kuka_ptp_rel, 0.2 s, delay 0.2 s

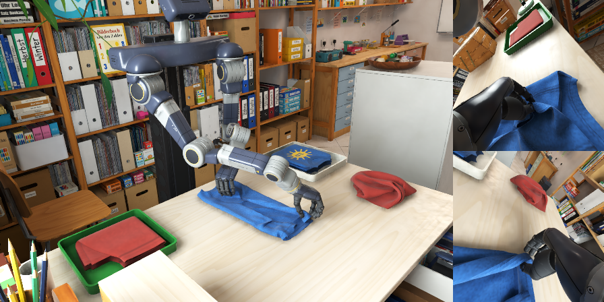R joints -18 48 2 38 31 -60 -58, 632 57 32, 3 4 -100, 44 90 5, 23, tips 15 28 124, 21 66 126, 4 65 125, -12 63 121, -28 67 109. L joints -14 -3 -21 107 21 -77 -41, 313 -43 37, -1 4 -100, -24 97 4, 0, tips 16 -43 124, 23 -56 126, 3 -46 124, -12 -47 122, -28 -49 109. Torso joints 577. Base. Camera 1236 -836 717, -69 61 -38, 68 74 -5

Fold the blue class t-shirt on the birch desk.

R: PTP_REL {A1 -0.03, A2 0.23, A3 -0.19, A4 -0.24, A5 -0.29, A6 -0.21, A7 0.28}
R: GRIP(25.1)
L: PTP_REL {A1 -0.02, A2 -0.04, A3 -0.02, A4 -0.19, A5 -0.02, A6 0.24, A7 -0.06}
